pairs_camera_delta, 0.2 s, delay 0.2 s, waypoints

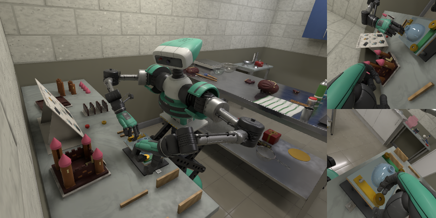R -168 139 967, -8 88 46, 80 33 -51, 36, tips 15 22 124, 23 72 126, 6 73 125, -10 40 66, -21 39 59. L -79 198 646, -46 84 28, 61 53 -60, 16, tips 17 -26 107, 17 -69 108, 6 -44 74, -10 -40 66, -21 -39 60. Base. Camera 658, 7 -89 -45

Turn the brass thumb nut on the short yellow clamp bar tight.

R: position x=+0 y=+1 z=-2 rotation rx=+3.3 ry=-43.4 rz=-22.8 thumb thumb_x=-1 thumb_y=+0 thumb_z=+0 index index_x=+1 index_y=+0 index_z=+0 middle middle_x=+0 middle_y=+1 middle_z=+0 ring ring_x=+0 ring_y=+0 ring_z=-1 little little_x=+0 little_y=+0 little_z=+0 | L: position x=+0 y=+0 z=+0 rotation rx=-0.8 ry=+0.2 rz=-0.3 grip=-1 thumb thumb_x=+0 thumb_y=+1 thumb_z=+0 index index_x=+0 index_y=+0 index_z=+0 middle middle_x=+0 middle_y=+0 middle_z=-1 ring ring_x=+0 ring_y=+0 ring_z=+0 little little_x=+0 little_y=+0 little_z=-1 | base forward=+0 left=+0 turn_left=+0.0
